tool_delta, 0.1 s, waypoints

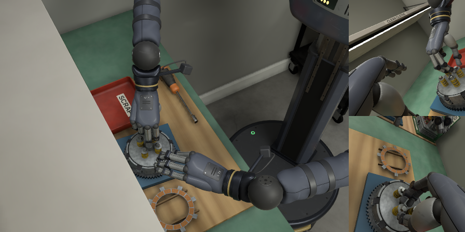R -59 1003 640, 0 100 1, -3 1 -100, 16, tips 15 31 124, 23 62 125, 6 63 125, -10 41 61, -22 40 56. L 14 932 487, -56 78 26, 71 62 -33, 96, tips 15 12 123, 21 -106 124, 4 -106 125, -13 -107 122, -28 -104 102. Base. Camera 1117, 0 82 57, 100 0 0

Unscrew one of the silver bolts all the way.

R500500500500501565499t500500500i500500500m500500500r500499504l500500502 L500500500499500500500 B500500500
